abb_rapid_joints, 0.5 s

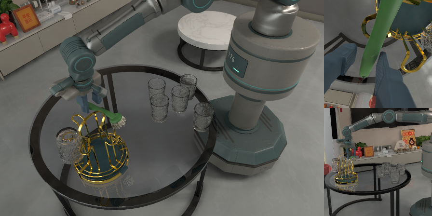R joints -9 78 35 -14 64 73, 809 72 180, 8 -21 -97, 84 53 -4, 38. Torso joints 27. Camera 770 727 789, -25 -66 -71, -94 34 1
MoveAbsJ [-9.3,78.2,35.1,-14.1,64.4,72.5], vmax, fine, tool0;
g_MoveTo 38.3;
Set_torso [26.8];

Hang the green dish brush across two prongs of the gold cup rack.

MoveAbsJ [-8.8,68.5,45.1,-14.1,64.0,72.2], vmax, fine, tool0;
